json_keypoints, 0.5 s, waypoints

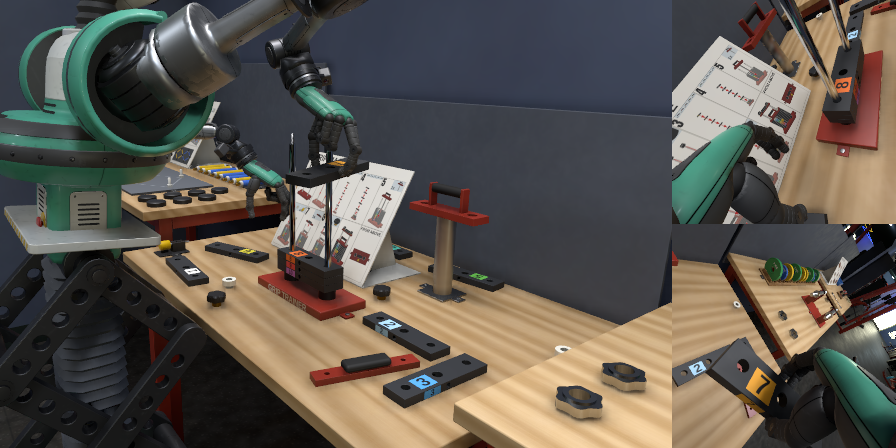R 349 -206 328, -16 -7 -98, 38 -93 0, 43, tips 16 20 124, 24 77 125, 6 78 125, -10 42 56, -22 42 51. L 461 222 139, -1 0 -100, -71 70 0, 66, tips 15 -7 124, 24 -87 125, 6 -87 125, -10 -40 66, -21 -39 59. Base. Camera -219 -1009 483, 57 78 -25, 81 -58 2
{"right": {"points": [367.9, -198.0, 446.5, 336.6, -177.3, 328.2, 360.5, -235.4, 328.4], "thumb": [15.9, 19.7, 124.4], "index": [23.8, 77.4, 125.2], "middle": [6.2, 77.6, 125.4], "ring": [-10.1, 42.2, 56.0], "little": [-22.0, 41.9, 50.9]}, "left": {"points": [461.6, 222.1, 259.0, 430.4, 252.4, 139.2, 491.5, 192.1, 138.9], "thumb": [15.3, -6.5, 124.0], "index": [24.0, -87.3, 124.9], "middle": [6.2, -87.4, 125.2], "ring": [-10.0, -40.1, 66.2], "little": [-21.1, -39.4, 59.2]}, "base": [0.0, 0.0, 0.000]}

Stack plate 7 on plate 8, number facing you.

{"right": {"points": [386.9, -93.9, 552.3, 353.7, -98.7, 434.6, 394.3, -125.0, 434.2], "thumb": [18.5, 53.6, 113.1], "index": [21.5, 58.2, 121.2], "middle": [5.2, 59.5, 119.9], "ring": [-10.6, 41.7, 56.6], "little": [-21.2, 41.1, 51.6]}, "left": {"points": [461.1, 222.5, 259.3, 429.9, 252.8, 139.4, 491.2, 192.3, 139.1], "thumb": [15.5, -6.5, 124.0], "index": [23.9, -87.5, 124.9], "middle": [6.1, -87.5, 125.3], "ring": [-10.0, -40.1, 65.9], "little": [-20.9, -39.5, 59.2]}}
